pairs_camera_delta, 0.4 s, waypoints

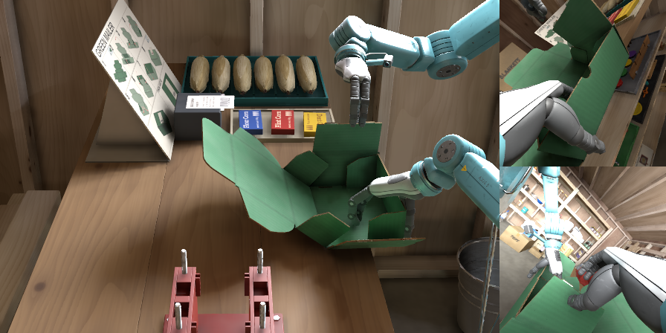R 214 -89 1415, -4 100 -5, -7 -5 -100, 44, tips 14 17 125, 21 76 125, 4 77 125. L 254 113 1372, -10 85 52, 89 31 -34, 83, tips 16 4 125, 21 -95 125, 4 -94 124. Base. Camera 772, 0 -88 -48

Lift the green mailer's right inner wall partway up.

R: position x=-5 y=+13 z=-44 rotation rx=+6.4 ry=-1.8 rz=-1.0 grip=-4 thumb thumb_x=+1 thumb_y=+3 thumb_z=+0 index index_x=+0 index_y=-1 index_z=+0 middle middle_x=+0 middle_y=-1 middle_z=+0 | L: position x=+2 y=+8 z=+3 rotation rx=-0.7 ry=+1.0 rz=-1.8 grip=-1 thumb thumb_x=+0 thumb_y=+0 thumb_z=+0 index index_x=+0 index_y=+0 index_z=+0 middle middle_x=+0 middle_y=+3 middle_z=+2 | base forward=-1 left=+0 turn_left=+0.0
